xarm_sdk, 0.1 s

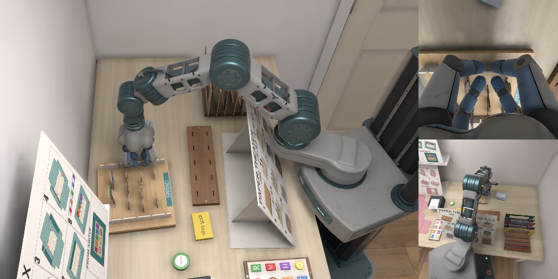R 596 -285 860, 0 8 -100, -51 85 7, 20, tips 0 -19 157, 20 0 157, 0 20 157, -19 0 157. Base. Camera 776 471 2017, -29 -52 -80, -91 40 7
arm.set_servo_cartesian([595.6, -285.1, 859.9, 176.0, 2.4, -149.2])
arm.set_gripper_position(105)
arm.move_thumb(0.0, -19.1, 157.1)
arm.move_index(19.6, 0.0, 156.9)
arm.move_middle(0.0, 19.7, 157.1)
arm.move_ring(-19.0, 0.0, 156.8)
base.move(0.0, 0.0, 0.0)

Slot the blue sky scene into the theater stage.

arm.set_servo_cartesian([581.7, -292.6, 879.2, 176.7, 1.7, -149.6])
arm.set_gripper_position(116)
arm.move_thumb(0.0, -19.5, 157.1)
arm.move_index(20.4, 0.0, 156.9)
arm.move_middle(0.0, 20.5, 157.2)
arm.move_ring(-20.2, 0.0, 157.2)
base.move(0.1, 0.0, 0.0)
